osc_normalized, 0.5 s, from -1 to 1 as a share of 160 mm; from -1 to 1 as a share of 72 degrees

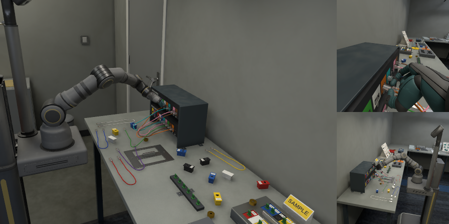R 637 58 190, 67 -6 -74, -6 -100 2, 2, tips 12 28 91, 16 47 93, 5 38 52. Base. Camera -6 -1192 706, 44 82 -36, 89 -45 5

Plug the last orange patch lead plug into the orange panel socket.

[0.011, -0.006, 0.002, -0.094, 0.005, -0.035, 1.00, -0.007, -0.057, 0.037, -0.011, 0.041, 0.040, 0.000, 0.000, 0.000, 0.000, 0.000, 0.000]
